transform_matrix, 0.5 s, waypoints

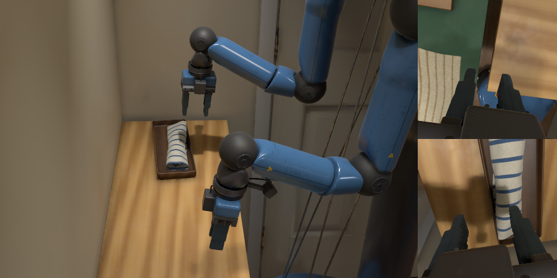R 383 -349 141, 10 -4 -99, 99 -11 10, 53. L 467 220 142, 17 -4 -99, -23 -97 0, 30. Base. Camera 726 1161 978, -21 -83 -52, -97 24 1
right matrix: 0.112 0.989 0.096 0.383 0.993 -0.109 -0.039 -0.349 -0.028 0.100 -0.995 0.141; gripper: 0.053
left matrix: 0.959 -0.228 0.167 0.467 -0.224 -0.974 -0.042 0.220 0.172 0.003 -0.985 0.142; gripper: 0.030
base: 0.000 0.000 0.000

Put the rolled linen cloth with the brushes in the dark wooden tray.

right matrix: 0.112 0.989 0.095 0.382 0.993 -0.109 -0.038 -0.349 -0.027 0.098 -0.995 0.142
left matrix: 0.959 -0.228 0.166 0.467 -0.224 -0.974 -0.041 0.220 0.172 0.002 -0.985 0.142
